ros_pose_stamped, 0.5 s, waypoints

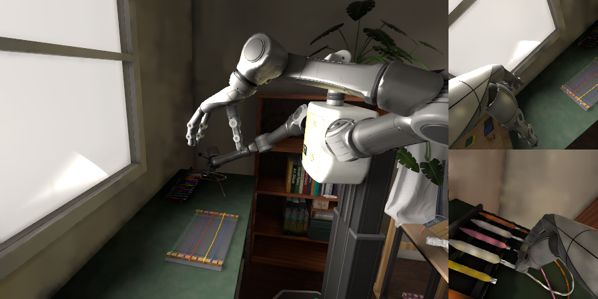R 605 -701 21, 26 -5 -97, -20 -98 0, 0, tips 18 43 122, 19 58 123, 7 48 70, -11 45 63. L 482 380 548, 0 1 -100, -94 34 0, 104, tips 9 10 133, 25 -112 135, 6 -113 135, -11 -113 131. Base. Camera 451 1007 718, 2 -96 -29, -100 -3 2
right_pose: {position: {x: 0.6051, y: -0.7010, z: 0.0214}, orientation: {x: 0.986, y: -0.101, z: 0.131, w: 0.011}}
right_gripper: {position: 0.0000}
right_thumb: {thumb_x: 0.0184, thumb_y: 0.0427, thumb_z: 0.1222}
right_index: {index_x: 0.0194, index_y: 0.0582, index_z: 0.1233}
right_middle: {middle_x: 0.0066, middle_y: 0.0476, middle_z: 0.0700}
right_ring: {ring_x: -0.0106, ring_y: 0.0455, ring_z: 0.0626}
left_pose: {position: {x: 0.4819, y: 0.3796, z: 0.5483}, orientation: {x: -0.575, y: 0.818, z: 0.002, w: 0.002}}
left_gripper: {position: 0.1037}
left_thumb: {thumb_x: 0.0088, thumb_y: 0.0100, thumb_z: 0.1331}
left_index: {index_x: 0.0249, index_y: -0.1124, index_z: 0.1349}
left_middle: {middle_x: 0.0065, middle_y: -0.1126, middle_z: 0.1353}
left_ring: {ring_x: -0.0113, ring_y: -0.1133, ring_z: 0.1313}
base: {forward: 0.0000, left: 0.0000, turn_left: 0.000}

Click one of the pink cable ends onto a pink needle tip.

right_pose: {position: {x: 0.6084, y: -0.7007, z: 0.0212}, orientation: {x: 0.986, y: -0.100, z: 0.130, w: 0.011}}
right_thumb: {thumb_x: 0.0194, thumb_y: 0.0471, thumb_z: 0.1203}
right_index: {index_x: 0.0198, index_y: 0.0542, index_z: 0.1213}
right_middle: {middle_x: 0.0065, middle_y: 0.0477, middle_z: 0.0703}
right_ring: {ring_x: -0.0107, ring_y: 0.0454, ring_z: 0.0627}
left_pose: {position: {x: 0.4821, y: 0.3796, z: 0.5482}, orientation: {x: -0.574, y: 0.819, z: 0.002, w: 0.001}}
base: {forward: 0.0002, left: 0.0000, turn_left: 0.000}
